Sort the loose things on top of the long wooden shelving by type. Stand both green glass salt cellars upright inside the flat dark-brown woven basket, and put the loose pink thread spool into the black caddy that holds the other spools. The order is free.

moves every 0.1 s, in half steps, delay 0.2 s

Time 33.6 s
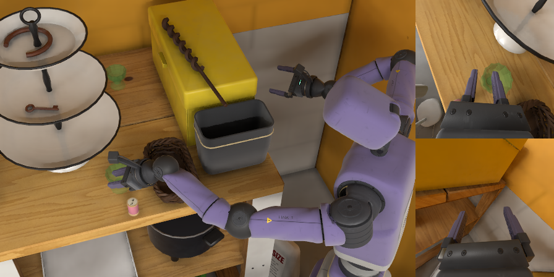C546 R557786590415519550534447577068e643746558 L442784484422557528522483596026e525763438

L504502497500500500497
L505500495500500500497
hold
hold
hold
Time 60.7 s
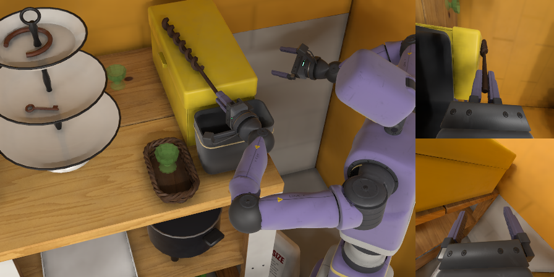C546 R557768590415518550534446577068e646733557 L511741520448501585500400501010e526739424

L486456500507498503500
L472456502507494505500
L458468504505492503500
L449480508504492501500
Re500506500 L443490511502488500500e500494528
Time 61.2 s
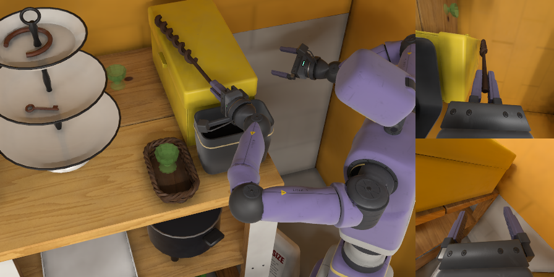C546 R556768590415518550534446577068e646732557 L506733521446506584498400506010e526731425

L444496514500488500500e501490536
L448498520496492499500e502492542
R506496497 L455500525493494497500e505490548
L464504530493494495500
L473506534491496495500
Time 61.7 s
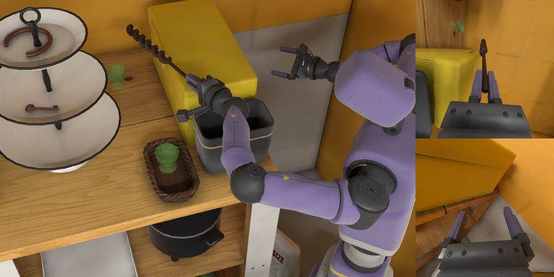C546 R556768590415518550534446577068e646732557 L490733527440518578490402516010e527724432

L476508540491496493500
L474508542491496493500
L472506541491496495500
L471500539493496497500
L476494532498496502500
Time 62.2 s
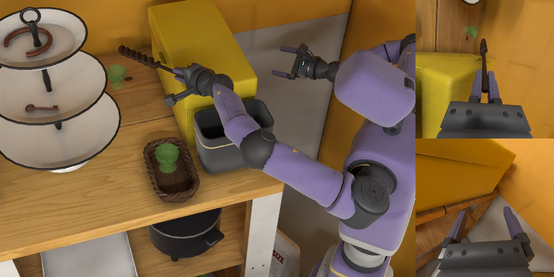C546 R556768590415518550534446577068e646732557 L482737538441539571478408532010e532717450

L489500518503498504500
L498504502505500503500
hold
L503498493
hold
